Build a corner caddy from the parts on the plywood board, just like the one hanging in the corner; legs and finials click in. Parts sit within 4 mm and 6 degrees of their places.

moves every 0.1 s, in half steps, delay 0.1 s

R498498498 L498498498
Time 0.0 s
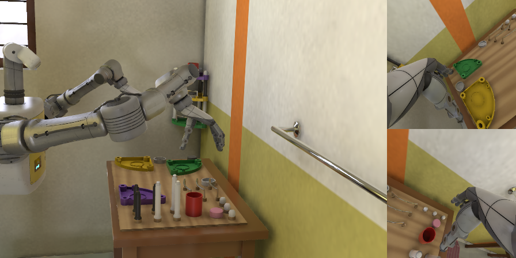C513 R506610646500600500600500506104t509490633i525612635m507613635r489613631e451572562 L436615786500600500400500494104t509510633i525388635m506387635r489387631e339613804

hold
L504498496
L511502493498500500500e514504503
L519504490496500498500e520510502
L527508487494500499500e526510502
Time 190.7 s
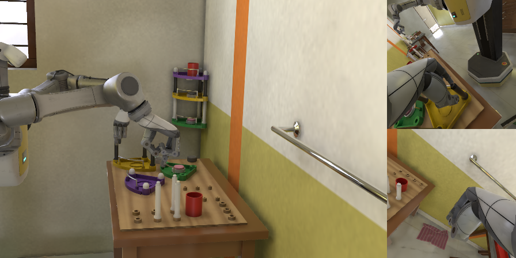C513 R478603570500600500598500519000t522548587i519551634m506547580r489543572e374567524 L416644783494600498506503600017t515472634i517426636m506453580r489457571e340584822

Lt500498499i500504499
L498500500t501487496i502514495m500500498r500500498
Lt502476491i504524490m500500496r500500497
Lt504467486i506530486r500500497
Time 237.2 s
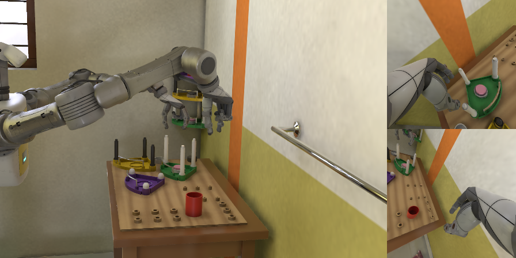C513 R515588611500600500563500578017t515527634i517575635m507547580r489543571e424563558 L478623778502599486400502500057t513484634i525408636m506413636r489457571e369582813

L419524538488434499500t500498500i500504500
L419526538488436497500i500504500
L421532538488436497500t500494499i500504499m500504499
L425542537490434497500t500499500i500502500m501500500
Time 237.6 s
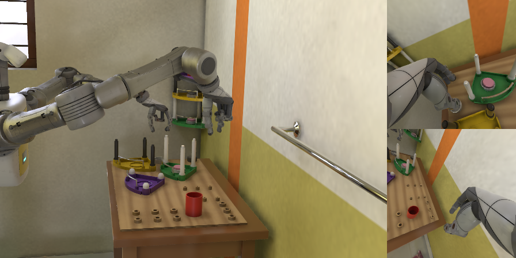C513 R515588611500600500563500578017t515527634i517575635m507547580r489543571e424563558 L462629786512597481411502454049t513482634i525416636m506417636r489457571e351580819

L429558533490434497500m500499500
L433576531491436495500
L446588523493442495500
L465594515496452496500e516538504
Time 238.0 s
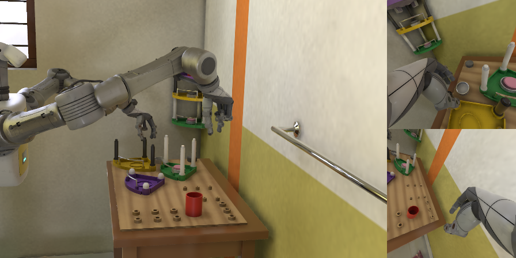C513 R515588611500600500563500578017t515527634i517575635m507547580r489543571e424563558 L448642793525595483441501419048t513481634i525417636m507417635r489457571e341582821

L485580507496468498500
L494558501498484500500
L498532500
L498512498
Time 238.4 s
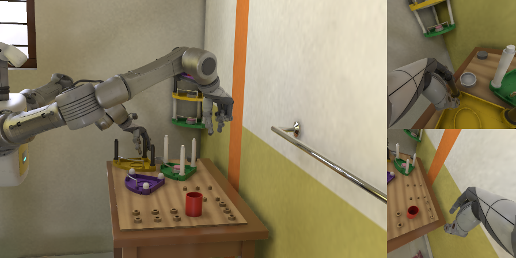C513 R515588612500600500563500578017t515527634i517575635m507547580r489543571e424563558 L445656794529595486458499409048t513481634i525417636m506417635r489457571e343589822

L498502500
hold
hold
hold
L500516500t500498500i500503500m500502500
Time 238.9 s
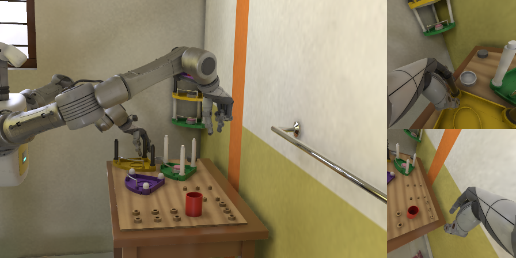C513 R515588611500600500563500578017t515527634i517575635m507547580r489543571e424563558 L445658795529595486458500409048t513481634i525417636m506417635r489457571e343590822

L500532500t501495500i500506500m500505500
L500538500t501491500i500509500m500509500
L500530500t502490500i500510500m500510500
L498516500502500498500t502489500m500511500
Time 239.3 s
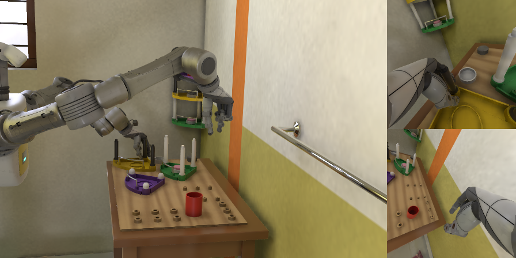C513 R515588611500600500563500578017t515527634i517575635m507547580r489543571e424563558 L445664795529595486458499409034t514474634i525425636m506424635r489457571e345593822

L498506500t501495500i500507500m500505500
L498502500t500500499i500503500
Lt501488496i499507497m500506497r500500499
Lt503474492i498512496m500511495r500500497
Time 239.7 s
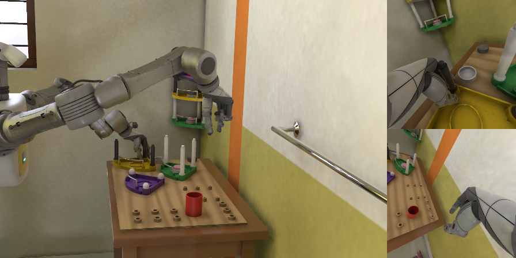C513 R515588611500600500563500578017t515527634i517575635m507547580r489543571e424563558 L446665795530595487458501409025t515472634i526431636m506430636r489457571e345595822

Lt503473491m500511495
Lt502474492i498512496r500500497
Lt503472490i498514495m499512495r500500497
L498496500t503469488i498516494m499514494r500500497
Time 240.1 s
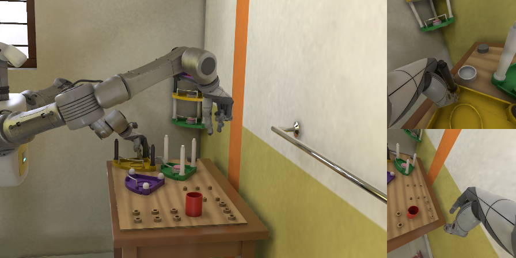C513 R515588611500600500563500578017t515527634i517575635m507547580r489543571e424563558 L445665795530595487458501409022t515470634i526432635m507432635r489457567e345595822

L498494500t503467487r500500497
L500488500t503468487i497516494r500499497
L500480498t503468488r500499497
L498470498498502500500t503468488
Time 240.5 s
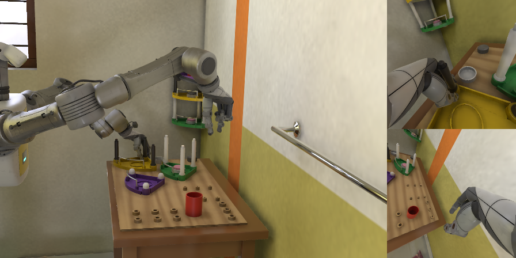C513 R515588612500600500563500578017t515527634i517575635m507547580r489543571e424563558 L446664795530595487458501409021t515469634i526432635m507431635r489456563e345594822

L498458498t503468487r500499498
L500442500498506500500t503468487
L502430498498510500500t503468488r500499499
L508410495498516502500t503468488r499498499e489454495
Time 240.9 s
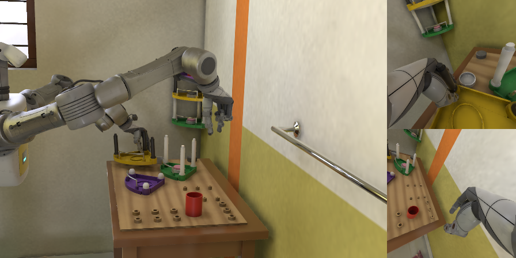C513 R515588611500600500563500578017t515527634i517575635m507547580r489543571e424563558 L446655795529594485455500411022t515470634i526432635m507432635r489455561e343590822

L517390490498522502500t503468488e495450492
L531386483498526502500t503468488i498515495e503458494
L544392478496528502500t503469488
L563406468496530502500t503469488
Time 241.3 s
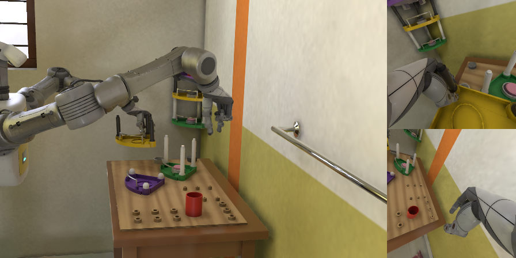C513 R515588611500600500563500578017t515527634i517575635m507547580r489543571e424563558 L451634792525595480441499419022t515470634i526432635m507432635r488453560e341581821

L577424461496532502500t503469488
L590448453498532500500t503469488m499513494
L598466449498532500500t503469488i497514495
L601486446498530502500t503469488e605512466
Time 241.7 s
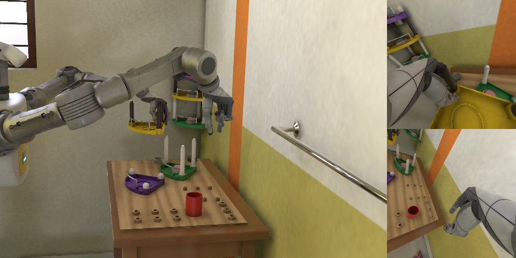C513 R515588612500600500563500578017t515527634i517575635m507547580r489543571e424563558 L467621784518595473424496435021t515470634i526432635m506432635r488453560e353579818

L603496446498528502500t503469488e608514458
L603500446498526500500t503468488i497515495e606518452
L601504446498524500500t503468488e601520446
L588510453498518500500t503468487e591518445
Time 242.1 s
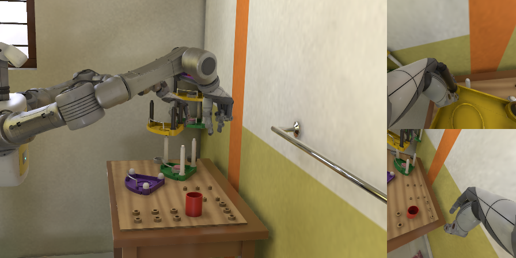C513 R515588611500600500563500578017t515527634i517575635m507547580r489543571e424563558 L489620772510594469413493452021t515470634i525432635m506432634r488453560e375582810

L571516463500512500500t503468487
L540522478500506498500t503468487
L515524493t503468487i498516494
L498518502t503468487
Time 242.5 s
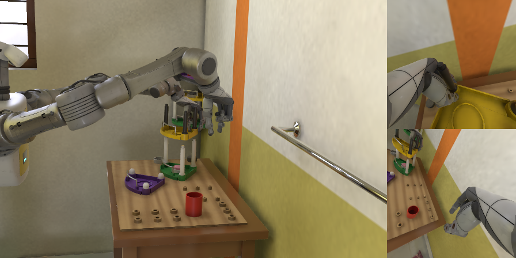C513 R515588611500600500563500578017t515527634i517575635m507547580r489543571e424563558 L502624765507594468409493460021t515469634i525432635m506432635r488453560e389585801

Lt503468487
Lt503468487
L498498500t503468487
Lt503468487
Lt502468487
Lt502468487
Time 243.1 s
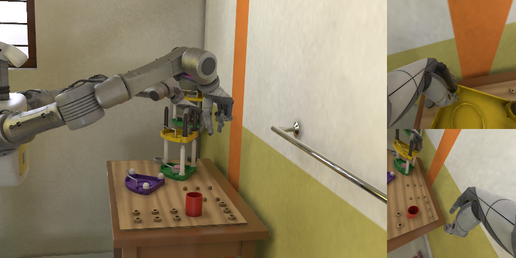C513 R515588611500600500563500578017t515527634i517575635m507547580r489543571e424563558 L502626766508594468409494459021t515469634i526432635m506432634r488453560e389586801

Lt502468487
L498498500500502502500t502468487
L498498500502506500500t502468487
L496496500504508498500t502468487
L496500500t502468487
L496504500t502468487
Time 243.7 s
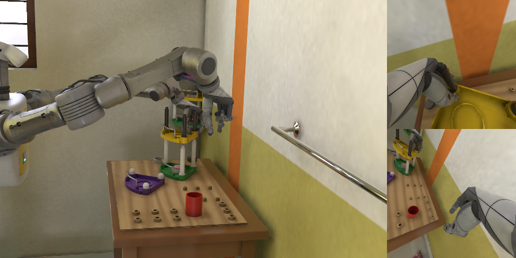C513 R515588611500600500563500578017t515527634i517575635m507547580r489543571e424563558 L502626766507595469408495462021t515469634i526432635m506432634r488453560e389586801

L496508500t502468487
L498506500t502468487
L498506500t502468487
L498506500t502468487
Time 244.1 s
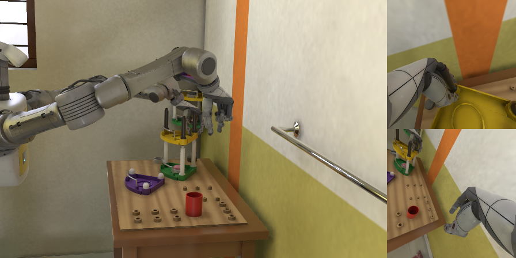C513 R515588611500600500563500578017t515527634i517575635m507547580r489543571e424563558 L502627766508595469407495463021t515469634i526432635m506432634r488453560e389587802

L496508500t502468487
L496506500t502468487
L498504500t502468487
L498502498t501468487
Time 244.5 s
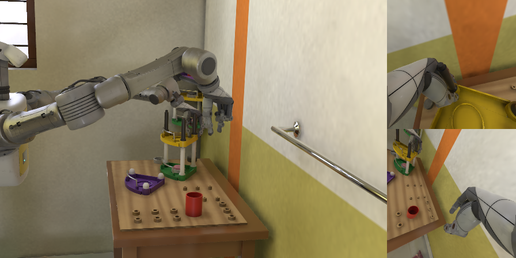C513 R515588611500600500563500578017t515527634i517575635m507547580r489543571e424563558 L502629766508595469407495463021t515469634i526432635m506432634r488453560e389588802

Lt501468487
Lt501468487
Lt501468487
Lt501468487
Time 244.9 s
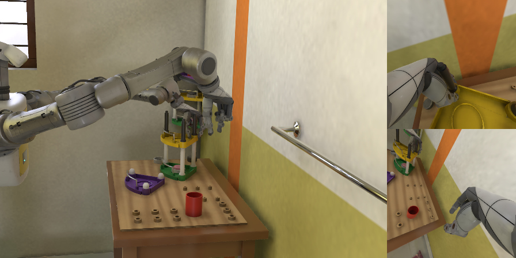C513 R515588611500600500563500578017t515527634i517575635m507547580r489543571e424563558 L502630766508595469407495463021t515469634i526432635m506432634r488453560e389589802

L498498500500500500500t500475491i498512496m500510496
Lt500491498i499504499m500503499
Lt500501500i500499500m500499500
hold
Li500499500m500499500
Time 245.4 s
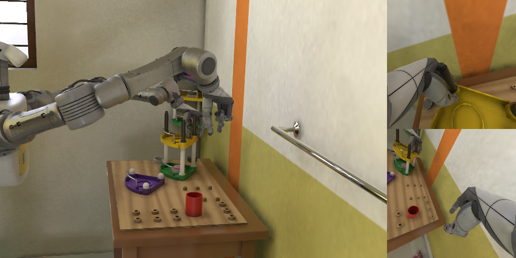C513 R515588611500600500563500578017t515527634i517575635m507547580r489543571e424563558 L502630766508595469407496463025t515472634i526430635m506431635r488453560e389589802

Lt500500499m500499500
Lt500502500i500497500m500497500
Lt499506500i500493500m500493500r500501503
Lt499508500i500490500m501490500r501503507
Lt499509500i500490500m501489500r501503507
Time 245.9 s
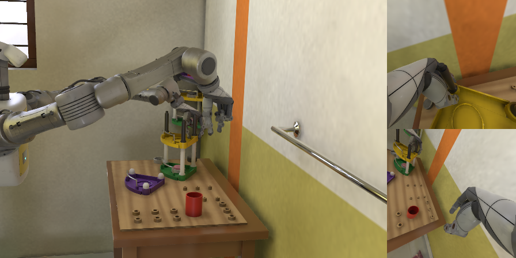C513 R515588611500600500563500578017t515527634i517575635m507547580r489543571e424563558 L502630766508595469407495463031t515474634i526426635m506427635r488453561e389589802

Lt499509500i500490500m501489500r500502506
Lt498510500i500490500m500489500r500500504
Lt498510500i500489500m500489500r500500503
Lt498510500i500491500m500491501
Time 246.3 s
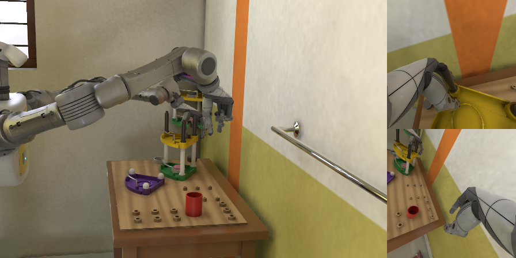C513 R515588611500600500563500578017t515527634i517575635m507547580r489543571e424563558 L502630766507595469407495463057t513486634i526413635m507412635r489457569e389589802

Lt499506500i500494500
Lm500498500
hold
hold
hold
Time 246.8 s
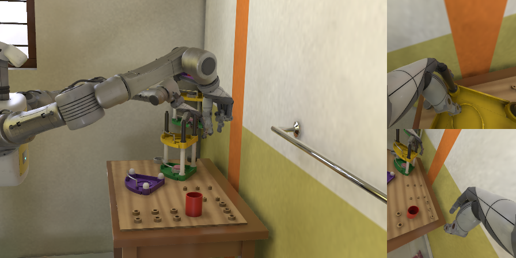C513 R515588611500600500563500578017t515527634i517575635m507547580r489543571e424563558 L502630766507595469407495463076t511495634i526403636m507403635r489456571e389589802

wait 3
L496494500
L496482500
L498466500
L498438500
L494414501502498500500e507458487
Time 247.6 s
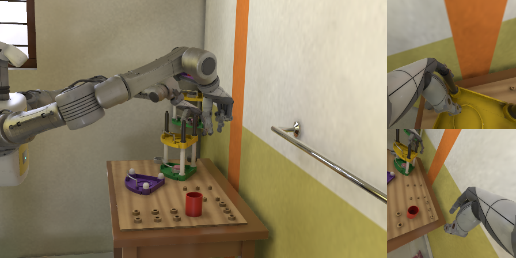C513 R515588611500600500563500578017t515527634i517575635m507547580r489543571e424563558 L502626766508595469407495463076t511495634i526403636m507403635r489456571e389587802

L487390507506496501500e501442486
L474378519508492503500e499436486
L451386535508490503500e476444502
L429410553510490503500e454454520
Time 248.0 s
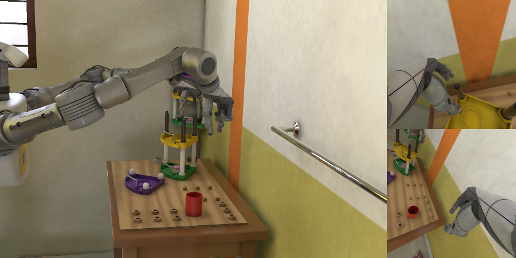C513 R515588611500600500563500578017t515527634i517575635m507547580r489543571e424563558 L498603768508596473409496459076t511495634i526403636m507403635r489456571e388576800

L410452571513488505500
L401492580513486505500
L403536578513486507500
L412570569513486507500
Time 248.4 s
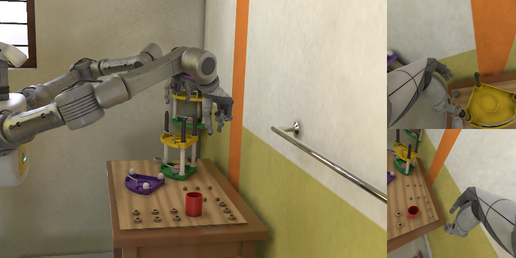C513 R515588611500600500563500578017t515527634i517575635m507547580r489543571e424563558 L480596783508598482413498450076t511495634i526403636m507403635r489456571e374570808

L431598553513488507500
L448616541511488507500e458530524
L462626528511486509500e479534516
L472630519511486507500e497540510
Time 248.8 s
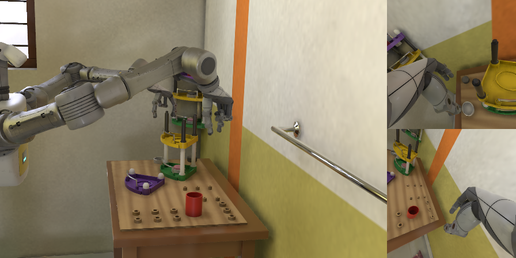C513 R515588611500600500563500578017t515527634i517575635m507547580r489543571e424563558 L467617794505600491418499442076t511495634i526403636m507403635r489456571e360575815

L481632512511488507500e511550507
L487630507509490505500e520550502
L492618503506494503500
L496596500504496502500
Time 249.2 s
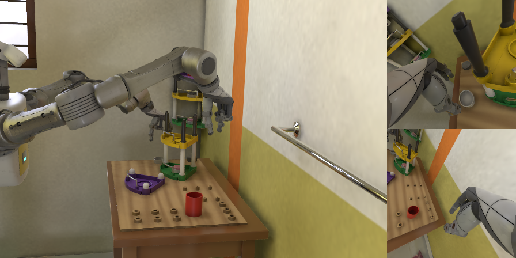C513 R515588611500600500563500578017t515527634i517575635m507547580r489543571e424563558 L463644797501600498424500435076t511495634i526403636m507403635r489456571e360583817

L496570500502496502500
L498544500
L498520498
L498506498
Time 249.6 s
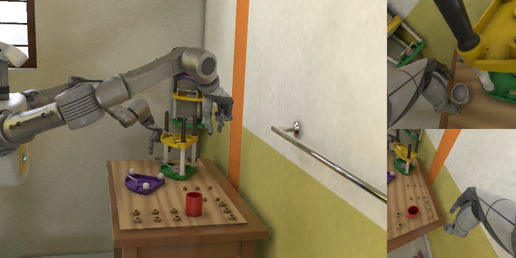C513 R515588611500600500563500578017t515527634i517575635m507547580r489543571e424563558 L463657797500600500425500434076t511495634i526403636m507403635r489456571e362591817

hold
hold
hold
L498516498t501497500i500503500m500504500
L498532498t501493500i500507500m500507500
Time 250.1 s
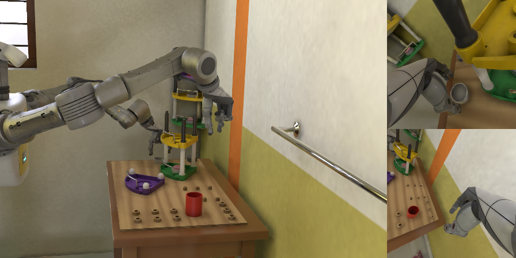C513 R515588611500600500563500578017t515527634i517575635m507547580r489543571e424563558 L463658797500600500425500434076t511495634i526403636m507403635r489456571e362591817

L498536500t502491500i500509500m500510500
L498530500t502491500i500505500m500505500
L498518498t501496500i500505500m500505500
L498508498t501497500i500504500
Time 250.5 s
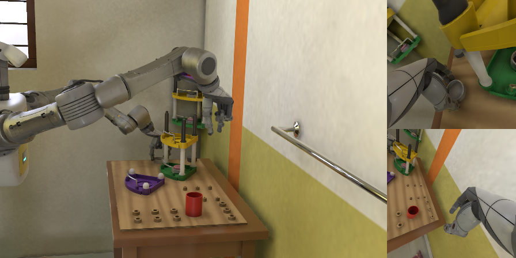C513 R515588611500600500563500578017t515527634i517575635m507547580r489543571e424563558 L463665797500600500425500434057t513485634i526412636m507413635r489456571e363595817

Lt500494500i500504500m500504500
Lt501483498i499508499m500508498r500500497
Lt501477496i499511498m500511497
Lt501482497i499509499m500508498r500500497
L498496500t501486498r500500497
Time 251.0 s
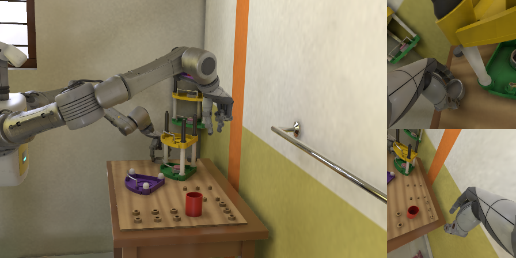C513 R515588611500600500563500578017t515527634i517575635m507547580r489543571e424563558 L463666797500600500425500434051t513482634i526415635m507416635r489456569e363595817

L498492500t500490499i499506500m500506500r500500497
L498488500t500493499i500505500m500505500r500500497
L498482498t500495500i500504500m500504500r500499497
L500474498t500496499i500503499m500503499
